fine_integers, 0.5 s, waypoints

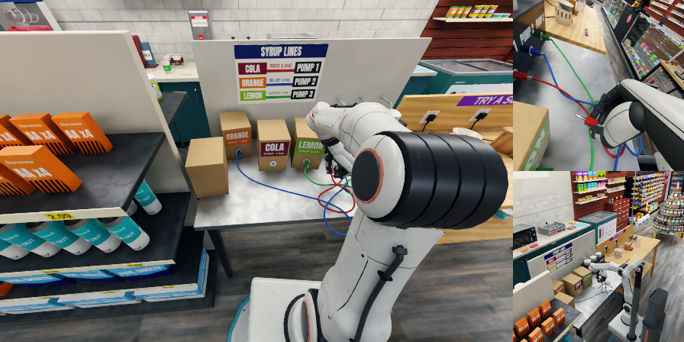R 575 -150 88, 17 3 -99, -31 -95 -8, 12, tips 20 47 176, 34 83 178, 9 79 178, -15 61 79, -31 60 72. Base. Camera 23 161 622, 71 4 -70, 6 -100 0
57516,-14965,8808,-30368,4981,-2468,1213,1969,4739,17603,3370,8261,17779,870,7904,17800,-1457,6110,7949,-3120,5988,7232,0,0,0

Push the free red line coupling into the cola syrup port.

53822,-1753,8932,-30047,1464,-2119,0,2390,7244,16755,3150,7117,17380,791,6620,17212,-1449,6091,7955,-3056,5978,7232,-5,-3,0
